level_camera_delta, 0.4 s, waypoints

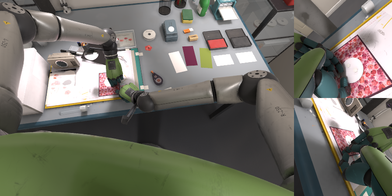R -95 679 293, -4 98 18, -75 -14 65, 0, tips 32 78 94, 29 109 121, 6 40 64, -10 38 59, -22 37 55. L -172 682 395, 0 100 1, -13 -1 99, 4, tips 17 -33 106, 18 -61 108, 6 -44 74, -10 -40 66, -21 -39 60. Camera 681, 0 92 40, 100 0 0

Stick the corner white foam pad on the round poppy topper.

R500500500500500500500t500500500i500499500m500500500r500500500l501500501 L502500501500500500501t500500500i500499499m500500500r500500500l500500500
